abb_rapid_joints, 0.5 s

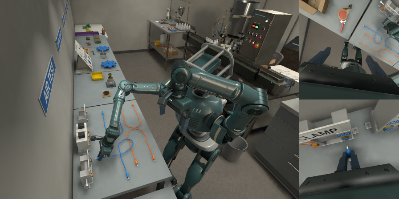R joints 100 28 -123 83 -104 56 80, 608 -193 51, 41 -13 -90, -29 -96 1, 12. L joints 160 17 -130 71 -28 107 -142, 393 139 501, 0 0 -100, 0 -100 0, 110. Torso joints 402. Base. Camera 777 482 952, -50 -64 -58, -81 59 5
T_ROB_R: MoveAbsJ [100.3,27.7,-123.0,82.7,-104.5,56.5,80.2], vmax, fine, tool0;
T_ROB_R: g_MoveTo 11.7;
T_ROB_L: MoveAbsJ [159.9,17.4,-129.8,70.8,-27.7,106.8,-141.6], vmax, fine, tool0;
T_ROB_L: g_MoveTo 110.0;
Set_torso [402.4];
Set_base [0.0,0.0,0.0];

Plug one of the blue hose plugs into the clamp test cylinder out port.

T_ROB_R: MoveAbsJ [100.1,27.5,-122.6,80.8,-103.4,56.4,78.2], vmax, fine, tool0;
T_ROB_R: g_MoveTo 0.0;
Set_base [-0.1,0.0,0.0];
